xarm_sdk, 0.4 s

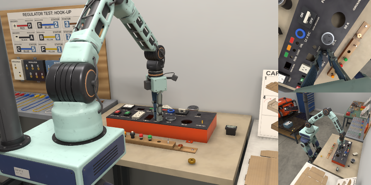R 559 -14 84, 0 0 -100, -71 -71 0, 20. Base. Camera -578 -494 560, 86 43 -28, 43 -90 -6
arm.set_servo_cartesian([559.4, -14.2, 84.3, 179.8, -0.1, -45.1])
arm.set_gripper_position(124)
base.move(0.0, 0.0, 0.0)

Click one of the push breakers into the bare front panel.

arm.set_servo_cartesian([558.1, -13.7, 85.3, 179.9, -0.1, -45.1])
arm.set_gripper_position(216)
